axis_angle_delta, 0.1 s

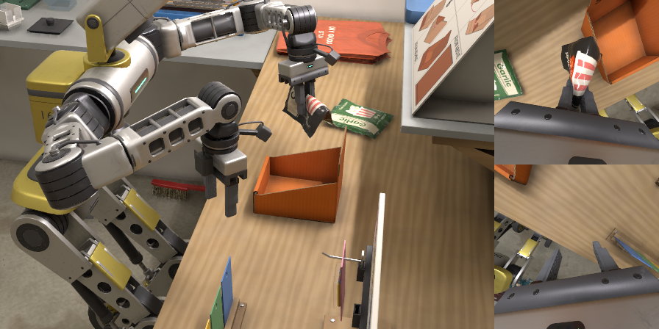R 365 -295 155, 0 0 -100, 71 -71 0, 60. L 471 120 150, 12 -11 -99, -68 -74 0, 14. Base. Camera 631 -1392 950, -16 83 -53, 98 20 1

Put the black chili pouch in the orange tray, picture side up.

right position: 0.0 0.0 0.0
left position: -0.7 -2.3 0.6; rotation: -0.04 0.00 -1.00 14.0; gripper: 1.2
base: 0.0 0.0 0.0
